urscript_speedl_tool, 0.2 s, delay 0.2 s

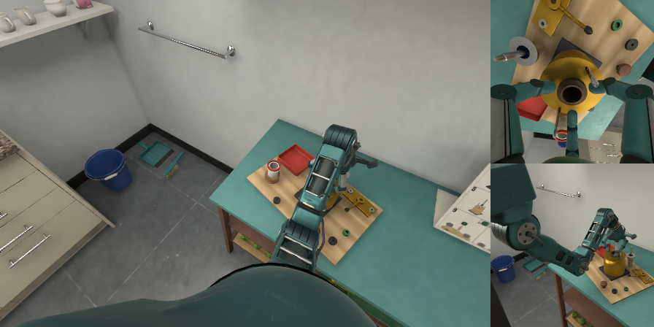R 279 597 405, -1 100 0, -77 -1 -64, 57, tips 0 -37 143, 32 19 142, -32 18 143. Base. Camera 738, 0 78 62, 100 0 0

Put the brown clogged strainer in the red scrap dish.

speedl(in_tool([-0.001, -0.001, 0.023, 0.00, 0.00, 0.00]), a=5)
rq_move(167)
set_thumb([0.000, 0.000, 0.000])
set_index([-0.002, 0.000, -0.007])
set_middle([0.002, 0.000, -0.007])
set_base([0.000, 0.000, 0.00])
